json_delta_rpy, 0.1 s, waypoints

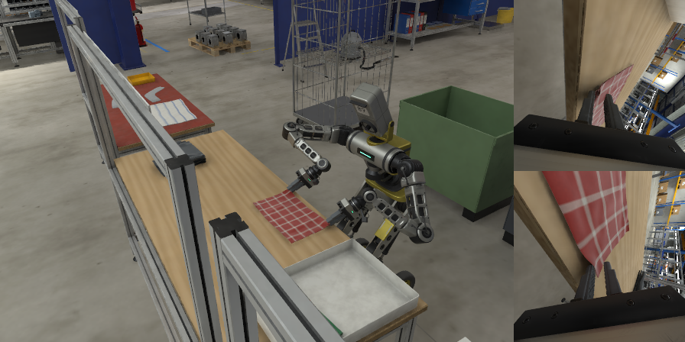R 451 -167 828, 77 -30 -56, 58 -3 81, 18. L 459 156 827, 77 -32 -56, 58 -3 81, 18. Base. Camera 1435 1265 1977, -42 -75 -51, -86 51 -6

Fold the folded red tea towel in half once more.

{"right": {"position": {"x": -13.3, "y": 1.0, "z": 3.1}, "rotation": {"roll": 0.0, "pitch": -0.4, "yaw": 0.0}}, "left": {"position": {"x": -12.9, "y": 0.5, "z": 3.1}, "rotation": {"roll": 0.0, "pitch": -0.5, "yaw": -0.1}}, "base": {"forward": 0.5, "left": 0.0, "turn_left": 0.0}}
